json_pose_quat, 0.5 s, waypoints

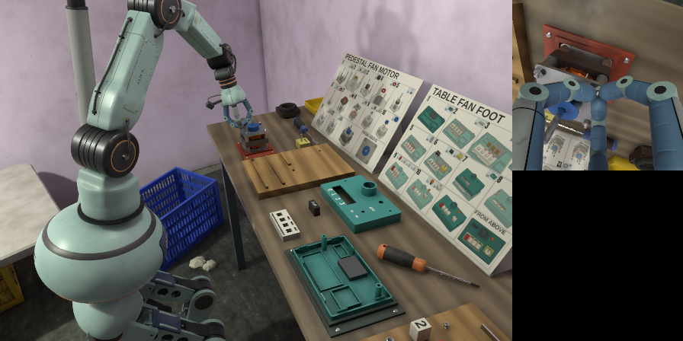R 377 313 82, 15 -17 -97, 28 95 -12, 4, tips 0 -11 134, 11 5 133, -6 5 133. Base. Camera 107 -934 633, 20 84 -50, 95 -29 -9
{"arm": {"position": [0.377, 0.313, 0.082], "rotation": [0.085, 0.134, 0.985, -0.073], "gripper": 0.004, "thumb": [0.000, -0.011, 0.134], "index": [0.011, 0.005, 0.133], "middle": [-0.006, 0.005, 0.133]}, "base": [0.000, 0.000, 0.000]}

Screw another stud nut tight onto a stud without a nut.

{"arm": {"position": [0.377, 0.313, 0.098], "rotation": [0.086, 0.136, 0.984, -0.073], "gripper": 0.016, "thumb": [0.000, -0.016, 0.133], "index": [0.015, 0.007, 0.133], "middle": [-0.013, 0.009, 0.133]}}
